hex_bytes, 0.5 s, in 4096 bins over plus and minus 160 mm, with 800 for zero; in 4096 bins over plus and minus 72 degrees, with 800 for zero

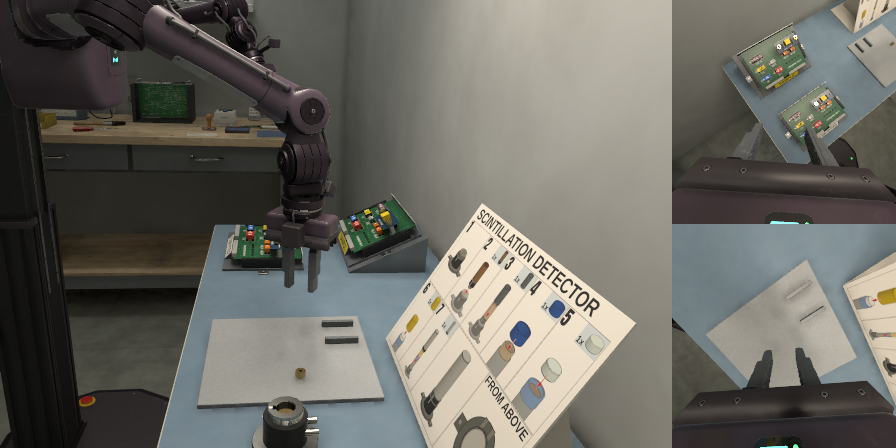R -43 391 849, 0 100 1, 93 0 -36, 32. L -164 181 1480, 42 87 -27, -55 0 -84, 60. Base. Camera 1321, 1 32 95, 100 -4 0

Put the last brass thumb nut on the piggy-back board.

4209FCA737FA7F581AB4F806805802800800800755800800800
